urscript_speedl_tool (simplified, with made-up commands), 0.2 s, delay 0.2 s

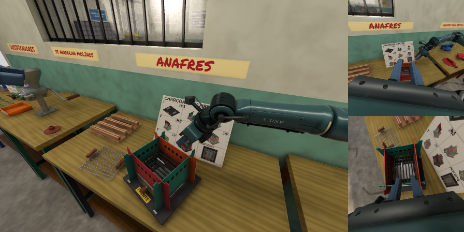R 31 337 390, -44 82 35, 62 0 79, 25. L -302 72 266, 73 32 60, 59 13 -79, 22. Base. Camera 633, 0 52 86, 100 0 0

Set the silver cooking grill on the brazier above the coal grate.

right: speedl(in_tool([-0.077, 0.035, -0.211, 0.11, 0.18, -0.14]), a=5)
right: rq_move(196)
left: speedl(in_tool([0.000, 0.000, 0.000, 0.00, 0.00, 0.00]), a=5)
left: rq_move(204)
set_base([0.000, 0.000, 0.00])
